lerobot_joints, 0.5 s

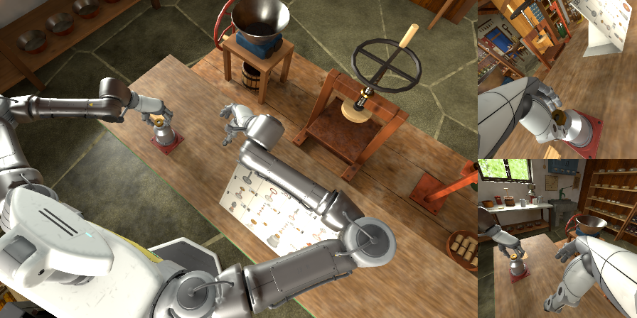R joints 76 66 -66 130 74 -46 73, 563 -49 342, -21 45 -87, 90 43 0, 85, tips 10 0 134, 26 102 136, 7 101 135, -11 44 71. L joints 46 76 -58 125 72 -46 9, 564 256 154, -1 1 -100, -61 79 2, 40, tips 14 -23 134, 25 -79 135, 6 -78 135, -11 -44 72. Torso joints 762. Base. Camera 155 -298 1155, 37 18 -91, 44 -90 0
{"right_j1.pos": 75.8, "right_j2.pos": 66.1, "right_j3.pos": -66.1, "right_j4.pos": 129.8, "right_j5.pos": 73.7, "right_j6.pos": -46.5, "right_j7.pos": 72.8, "right_grip.pos": 82, "right_thumb_x.pos": 10.3, "right_thumb_y.pos": 0.2, "right_thumb_z.pos": 134.0, "right_index_x.pos": 25.6, "right_index_y.pos": 101.7, "right_index_z.pos": 135.6, "right_middle_x.pos": 7.2, "right_middle_y.pos": 101.3, "right_middle_z.pos": 135.0, "right_ring_x.pos": -10.7, "right_ring_y.pos": 43.6, "right_ring_z.pos": 70.8, "left_j1.pos": 46.3, "left_j2.pos": 75.8, "left_j3.pos": -58.4, "left_j4.pos": 124.9, "left_j5.pos": 72.0, "left_j6.pos": -45.6, "left_j7.pos": 9.0, "left_grip.pos": 38, "left_thumb_x.pos": 14.0, "left_thumb_y.pos": -22.7, "left_thumb_z.pos": 134.3, "left_index_x.pos": 25.4, "left_index_y.pos": -78.7, "left_index_z.pos": 135.2, "left_middle_x.pos": 6.4, "left_middle_y.pos": -78.3, "left_middle_z.pos": 134.9, "left_ring_x.pos": -10.5, "left_ring_y.pos": -43.7, "left_ring_z.pos": 71.5, "t1.pos": 761.5, "forward.pos": 0.0, "left.pos": 0.0, "turn_left.pos": 0.0}

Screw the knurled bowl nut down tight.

{"right_j1.pos": 75.8, "right_j2.pos": 66.1, "right_j3.pos": -66.2, "right_j4.pos": 129.7, "right_j5.pos": 73.6, "right_j6.pos": -46.5, "right_j7.pos": 72.8, "right_grip.pos": 83, "right_thumb_x.pos": 9.9, "right_thumb_y.pos": 0.3, "right_thumb_z.pos": 133.9, "right_index_x.pos": 25.7, "right_index_y.pos": 102.3, "right_index_z.pos": 135.4, "right_middle_x.pos": 7.2, "right_middle_y.pos": 101.5, "right_middle_z.pos": 135.0, "right_ring_x.pos": -11.3, "right_ring_y.pos": 43.4, "right_ring_z.pos": 70.3, "left_j1.pos": 35.8, "left_j2.pos": 61.3, "left_j3.pos": -50.9, "left_j4.pos": 133.0, "left_j5.pos": 29.1, "left_j6.pos": -86.5, "left_j7.pos": 78.4, "left_grip.pos": 38, "left_thumb_x.pos": 13.8, "left_thumb_y.pos": -22.5, "left_thumb_z.pos": 134.2, "left_index_x.pos": 25.4, "left_index_y.pos": -78.7, "left_index_z.pos": 135.2, "left_middle_x.pos": 6.5, "left_middle_y.pos": -78.3, "left_middle_z.pos": 134.9, "left_ring_x.pos": -10.5, "left_ring_y.pos": -43.7, "left_ring_z.pos": 71.6, "t1.pos": 761.8, "forward.pos": 0.0, "left.pos": 0.0, "turn_left.pos": 0.0}
